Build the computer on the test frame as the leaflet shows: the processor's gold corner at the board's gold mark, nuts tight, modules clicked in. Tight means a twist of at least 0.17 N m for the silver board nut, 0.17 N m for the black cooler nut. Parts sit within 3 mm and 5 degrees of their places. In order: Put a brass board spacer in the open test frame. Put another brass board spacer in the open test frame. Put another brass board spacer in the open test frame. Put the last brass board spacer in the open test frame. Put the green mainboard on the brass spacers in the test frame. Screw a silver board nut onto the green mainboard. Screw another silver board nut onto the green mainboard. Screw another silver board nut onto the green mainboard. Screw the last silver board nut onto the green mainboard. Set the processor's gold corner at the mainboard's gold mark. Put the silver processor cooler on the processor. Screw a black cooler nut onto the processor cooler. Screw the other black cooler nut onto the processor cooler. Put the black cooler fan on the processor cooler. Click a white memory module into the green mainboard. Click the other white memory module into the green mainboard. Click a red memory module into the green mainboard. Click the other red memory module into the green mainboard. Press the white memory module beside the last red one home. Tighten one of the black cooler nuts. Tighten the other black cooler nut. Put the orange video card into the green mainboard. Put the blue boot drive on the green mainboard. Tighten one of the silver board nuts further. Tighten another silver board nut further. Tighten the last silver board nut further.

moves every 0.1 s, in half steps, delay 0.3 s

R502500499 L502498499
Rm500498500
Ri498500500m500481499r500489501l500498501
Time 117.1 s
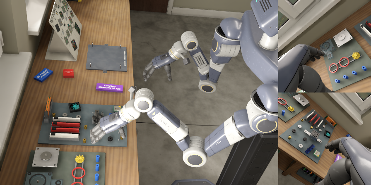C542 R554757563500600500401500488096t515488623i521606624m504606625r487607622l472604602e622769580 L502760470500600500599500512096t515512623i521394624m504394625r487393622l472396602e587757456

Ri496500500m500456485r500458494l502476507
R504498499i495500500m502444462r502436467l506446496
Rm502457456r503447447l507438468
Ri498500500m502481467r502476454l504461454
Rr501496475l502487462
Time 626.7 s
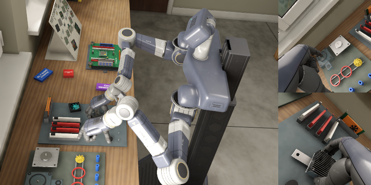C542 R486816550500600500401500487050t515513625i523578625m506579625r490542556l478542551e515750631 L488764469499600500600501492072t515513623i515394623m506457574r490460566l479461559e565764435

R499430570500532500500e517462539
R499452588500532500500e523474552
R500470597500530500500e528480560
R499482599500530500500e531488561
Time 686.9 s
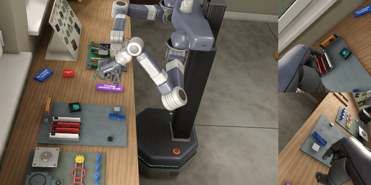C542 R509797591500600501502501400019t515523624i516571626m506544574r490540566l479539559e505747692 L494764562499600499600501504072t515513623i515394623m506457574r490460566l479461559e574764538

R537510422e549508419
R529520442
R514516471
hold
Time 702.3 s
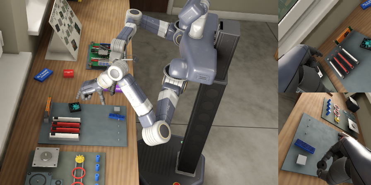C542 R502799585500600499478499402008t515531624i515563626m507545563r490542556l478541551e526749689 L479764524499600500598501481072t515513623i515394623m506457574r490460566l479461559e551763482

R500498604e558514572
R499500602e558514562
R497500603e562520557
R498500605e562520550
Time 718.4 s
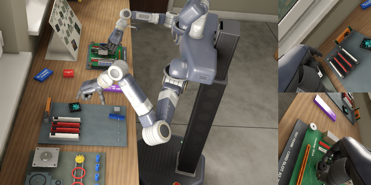C542 R498813690479598504478500402014t515527625i515568625m507544574r490541566l478539560e586770728 L479764524499600500598501481072t515513623i515394623m506457574r490460566l479461559e551764482

R434498520e433486497
R430500489e433490494
R469502453i499491499e465496495
R533500449i500497500e521502503
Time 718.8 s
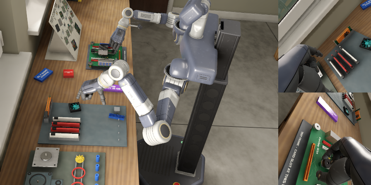C542 R497812693479598504479499402017t515527625i515574626m507544574r490541566l478539560e584769728 L480764523499600500598501481072t515513623i515394623m506457574r490460566l479461559e551764482

R580500468i500499500
R573498512t506502500
R538496542t515510500
R471498551t505504499e474490501
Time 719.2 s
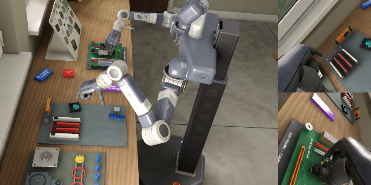C542 R499813687479598505478501402022t502518624i515567626m507544574r490541566l478539560e587770728 L478765524500600500598500481072t515513623i515394623m506457574r490460566l479461559e551764482

R424502530t501501500e426484497
R426500490t499500500
R441502465i495503500
R518508452t499500500i498498499e518504502
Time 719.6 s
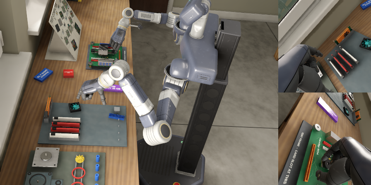C542 R500812692482598502481499402012t516527624i520565625m507544574r490541566l478539560e585769728 L480764523499600500598501481072t515513623i515394623m506457574r490460566l479461559e551763482

R579500471e570506508
R578496513e568508505
R545496542t517507501e537502502
R473498549e476494499
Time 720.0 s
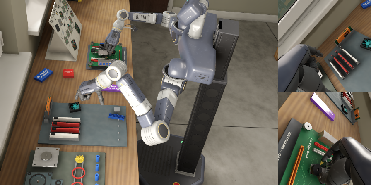C542 R498813686479598505478501402020t500520623i515567625m507544574r490541566l478539560e586770728 L477765524500600499598500481072t515513623i515394623m506457574r490460566l479461559e551764482

R422502531t501501500e427490496
R427500488e431492493
R463504460e465498495
R534500451i500498500e524502503
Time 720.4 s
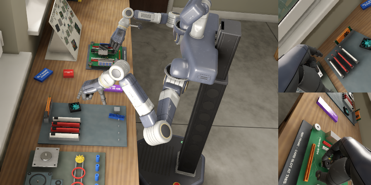C542 R497812693479598503480499402017t517527624i516574626m507544574r490541566l478539560e584769728 L480764523499600500598501481072t515513623i515394623m506457574r490460566l479461559e551764482

R577498468
R549498501
R503498522t517508500
R482498524t509509499
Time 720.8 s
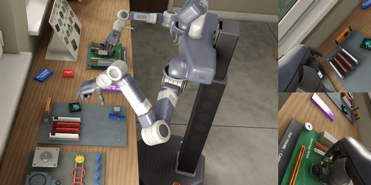C542 R498813686478597505478500402022t501519624i515568625m507544574r490541566l478539560e586769728 L478764524500600500598500481072t515513623i515394623m506457574r490460566l479461559e551764482

Rt502503500
Rt498500500
hold
Rt497500500
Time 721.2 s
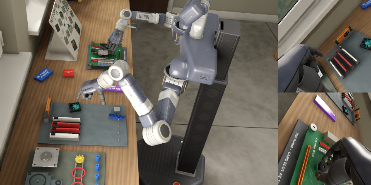C542 R498813690479598504478500402013t518527624i515567625m507544574r490541566l478539560e586770728 L479764524499600500598500481072t515513623i515394623m506457574r490460566l479461559e551764482

hold
hold
hold
hold
R502498499500498500500t501499500i500501500
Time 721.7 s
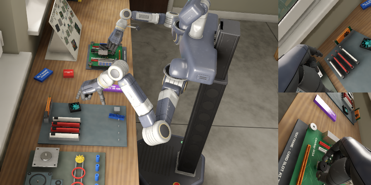C542 R498813690479598504478500402014t514526624i515567625m507544574r490541566l478539560e586770728 L479764524499600500598501481072t515513623i515394623m506457574r490460566l479461559e551764482

R502498499500486500500t501498500i500502500
R501496502500474500500
R501498502500470500500t500499500e472492497
R501500502500468500500
R503500501500468500500
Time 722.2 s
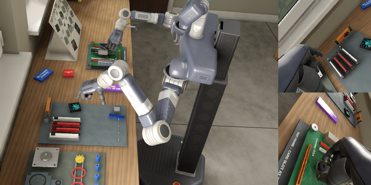C542 R498812690479598502489500401016t515525625i515569625m507544574r490541566l478539560e583770728 L479764524499600500598501481072t515513623i515394623m506457574r490460566l479461559e551764482

R503500501500472500500
R503500501500482500500
hold
hold
